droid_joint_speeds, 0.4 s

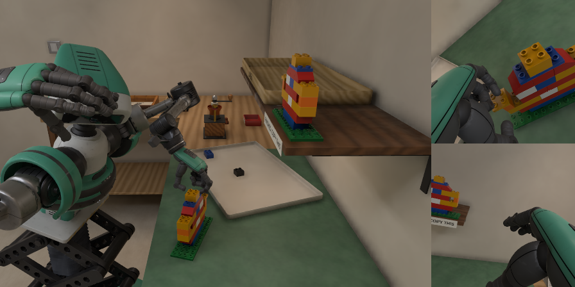R joints 14 93 73 91 105 -82 23, 404 -441 465, 58 42 -70, 80 -12 59, 96, tips 15 -12 123, 21 106 124, 4 106 125, -13 107 122, -28 104 102. L joints 132 31 -93 123 77 -78 96, 455 -37 99, -1 -17 -99, -100 6 0, 25, tips 16 -19 106, 16 -75 109, 6 -44 74, -10 -40 66, -22 -40 59. Torso joints 131. Base. Camera 683 -865 621, -17 91 -39, 98 19 1

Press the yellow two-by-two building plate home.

[0.00, 0.00, 0.00, 0.00, 0.00, 0.00, 0.00, 0.00, 0.000, 0.000, 0.000, 0.000, 0.000, 0.000, 0.000, 0.000, 0.000, 0.000, 0.000, 0.000, 0.000, 0.000, 0.000, 0.01, 0.00, 0.03, -0.02, 0.03, -0.02, -0.03, 0.65, -0.002, 0.019, 0.015, -0.002, -0.019, 0.014, 0.000, 0.000, 0.000, 0.000, 0.000, 0.000, 0.000, 0.000, 0.000, 0.000, 0.000, 0.000, 0.000]
